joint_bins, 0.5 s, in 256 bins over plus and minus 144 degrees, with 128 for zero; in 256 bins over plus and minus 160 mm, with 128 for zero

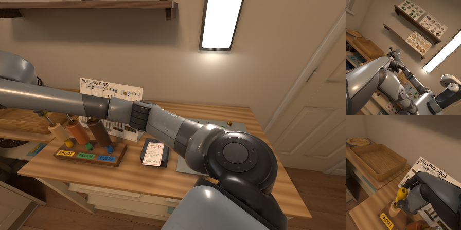R joints 74 22 -42 72 33 -94 92, 739 -27 271, 15 31 -94, 79 -61 -8, 5, tips 17 32 123, 25 62 125, 6 45 66, -13 43 58. L joints 16 59 68 114 -39 102 -105, 169 295 547, -27 -93 -24, -96 28 -1, 96, tips 17 13 122, 29 -106 123, 6 -107 125, -18 -107 121. Torso joints 584. Base. Head -49 40. Camera 105 -64 569, 50 -58 -64, -76 -65 0

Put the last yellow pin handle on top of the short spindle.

124 128 127 129 126 130 129 0 128 128 128 128 128 128 128 128 128 128 128 128 128 128 128 128 128 128 128 255 128 128 128 128 128 128 128 128 128 128 128 128 128 128 128 128 128 128
